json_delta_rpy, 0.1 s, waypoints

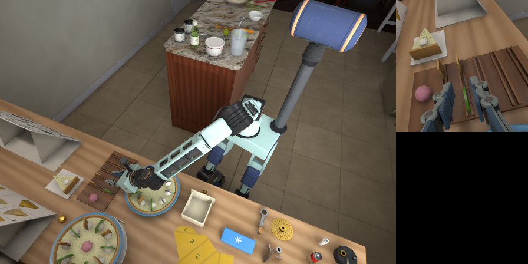R 646 -309 81, 18 -76 -62, -97 -23 0, 28. Base. Camera 806 234 979, -51 -35 -78, -60 80 3

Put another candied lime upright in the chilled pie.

{"arm": {"position": {"x": 3.0, "y": -4.0, "z": -10.0}, "rotation": {"roll": 0.0, "pitch": 0.0, "yaw": 0.1}, "grip": 0.10}, "base": {"forward": 0.6, "left": 0.1, "turn_left": 0.0}}
